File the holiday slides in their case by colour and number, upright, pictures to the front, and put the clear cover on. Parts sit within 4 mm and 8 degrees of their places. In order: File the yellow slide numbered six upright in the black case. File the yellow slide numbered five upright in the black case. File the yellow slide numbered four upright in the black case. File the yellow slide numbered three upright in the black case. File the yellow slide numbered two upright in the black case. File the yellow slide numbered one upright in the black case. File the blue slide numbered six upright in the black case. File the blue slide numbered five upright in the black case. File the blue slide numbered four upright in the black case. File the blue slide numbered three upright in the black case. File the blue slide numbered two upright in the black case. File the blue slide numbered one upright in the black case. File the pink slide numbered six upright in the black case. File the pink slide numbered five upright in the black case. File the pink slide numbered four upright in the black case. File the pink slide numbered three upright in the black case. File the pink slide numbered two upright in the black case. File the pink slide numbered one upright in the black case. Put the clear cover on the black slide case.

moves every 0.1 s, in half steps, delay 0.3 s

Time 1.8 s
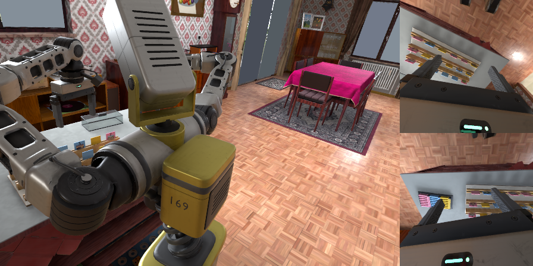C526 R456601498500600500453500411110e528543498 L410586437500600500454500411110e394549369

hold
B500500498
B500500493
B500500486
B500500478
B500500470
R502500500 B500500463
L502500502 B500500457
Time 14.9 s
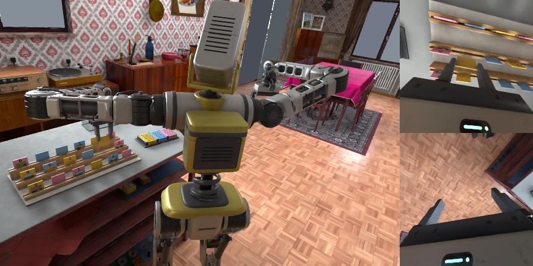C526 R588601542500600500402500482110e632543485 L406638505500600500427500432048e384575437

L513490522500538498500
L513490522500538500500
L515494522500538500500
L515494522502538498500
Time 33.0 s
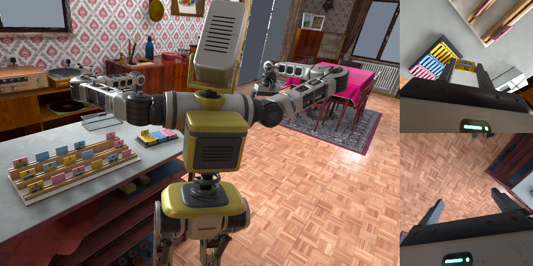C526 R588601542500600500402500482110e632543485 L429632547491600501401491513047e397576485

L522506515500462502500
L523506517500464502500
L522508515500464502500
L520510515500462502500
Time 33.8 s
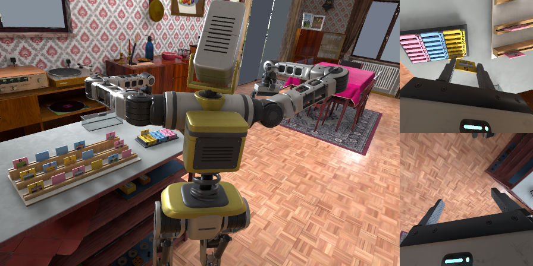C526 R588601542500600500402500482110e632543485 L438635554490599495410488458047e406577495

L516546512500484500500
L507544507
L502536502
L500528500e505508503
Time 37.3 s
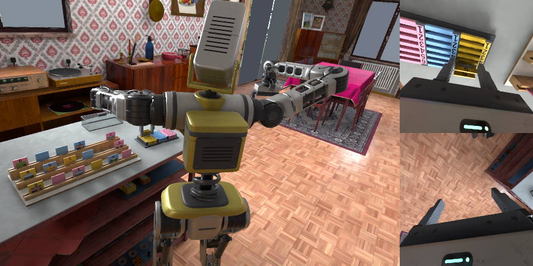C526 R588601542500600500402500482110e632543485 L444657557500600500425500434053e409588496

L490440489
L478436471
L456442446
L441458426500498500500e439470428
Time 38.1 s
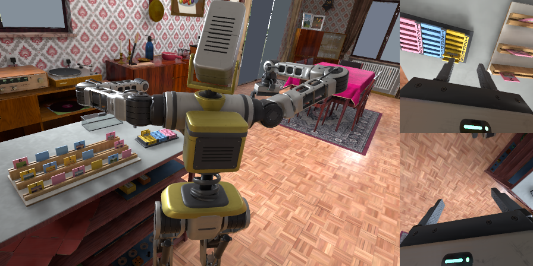C526 R588601542500600500402500482110e632543485 L437641549499600500425500434053e398580485

L431500411500498500500
L431500411498498500500
L431500413498498500500
L431500415498496500500
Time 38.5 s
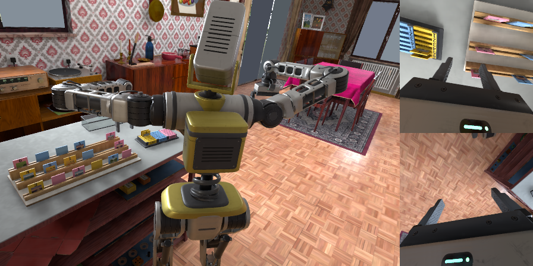C526 R588601542500600500402500482110e632543485 L420639528500600501427500432062e388578464

L429500413
L429500413500498500500
L431500413500498500500
L431500413
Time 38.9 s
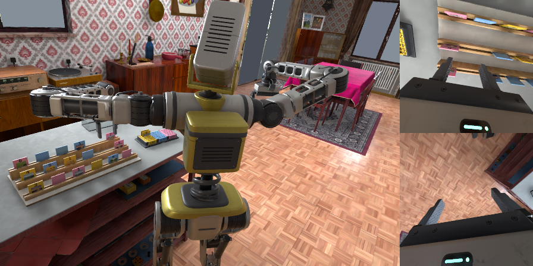C526 R588601542500600500402500482110e632543485 L405639509500600500428500430062e384576441

L431500413500498500500
L431500413500496500500e532488425
L431500413e533496433
L429500413498498500500
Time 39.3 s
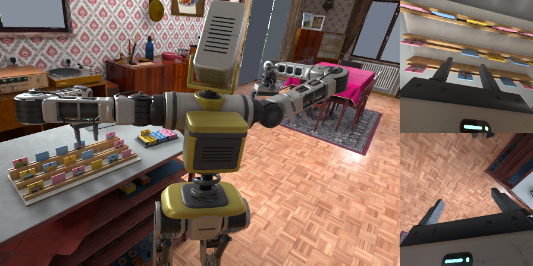C526 R588601542500600500402500482110e632543485 L390639491500600500429500430062e388572419

L429500411498496500500
L431502413
L431504413500498502500
L436510418e522502471
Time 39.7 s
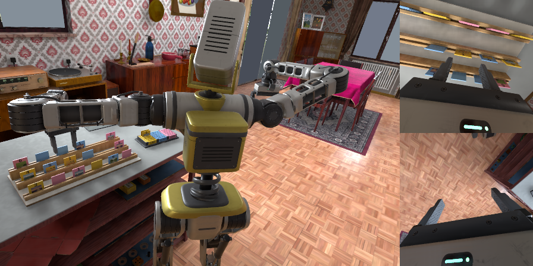C526 R588601542500600500402500482110e632543485 L374639472500600500430500428062e395570404

L443518427
L458524449
L478528475
L493522493
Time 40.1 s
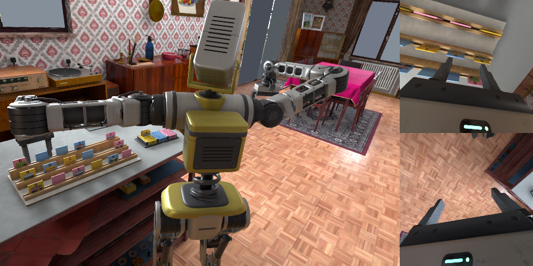C526 R588601542500600500402500482110e632543485 L361639455500600500432500427062e400568396

hold
L500502500
hold
hold
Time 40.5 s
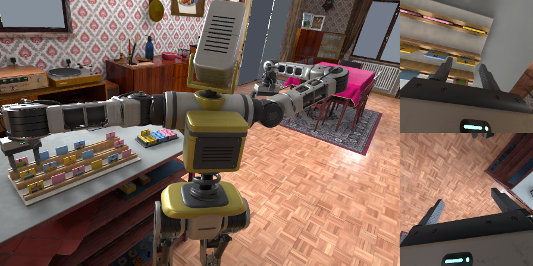C526 R588601542500600500402500482110e632543485 L354645446500600500432500427062e401569396

L500514502498498500500
L498528502
L498534500
L498528498
L500516500
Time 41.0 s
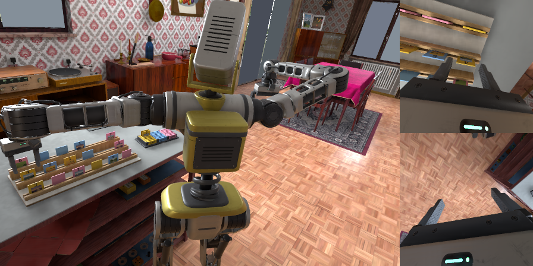C526 R588601542500600500402500482110e632543485 L354645446500600500432500427062e400569396

hold
hold
L500500500500500500482
hold
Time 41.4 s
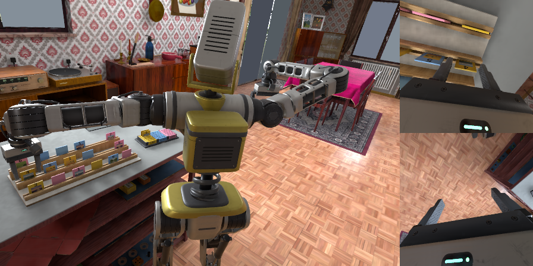C526 R588601542500600500402500482110e632543485 L354652447500600499432499426062e399570398

hold
hold
L500500500500500500495
hold
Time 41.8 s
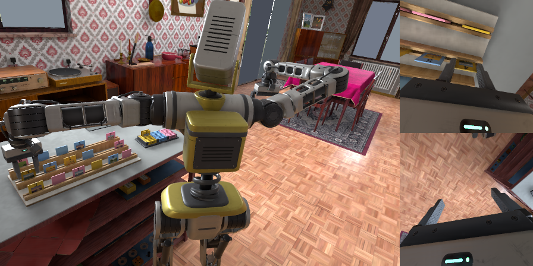C526 R588601542500600500402500482110e632543485 L354652447500600499432499426047e399570398

hold
L500484500
L500464500
L505444503e514496484
L512432512
L529430534
L549440560498500500500
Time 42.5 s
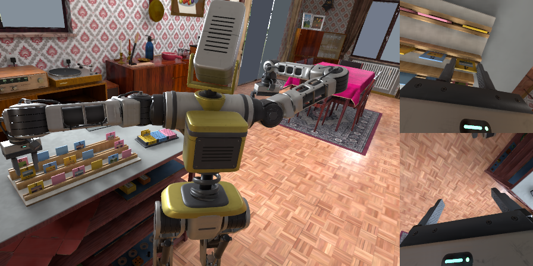C526 R588601542500600500402500482110e632543485 L354647447499600499432499426047e400569397

L562460576498502502500
L569480583
L571492585498502500500
L571498585498504500500
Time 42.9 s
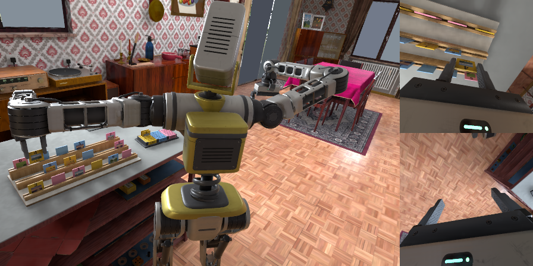C526 R588601542500600500402500482110e632543485 L360634454499600499432498426047e401567396

L571500585
L571500585498502502500
L571500585498502502500
L571500585498502500500
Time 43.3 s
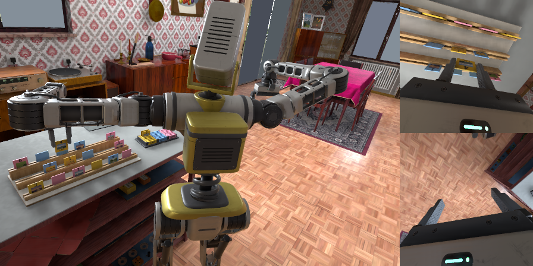C526 R588601542500600500402500482110e632543485 L375631472497600497431496428047e395568404

L571500585498502500500
L571500585498504502500
L571500585e483520606
L569500585500502502500e491516608
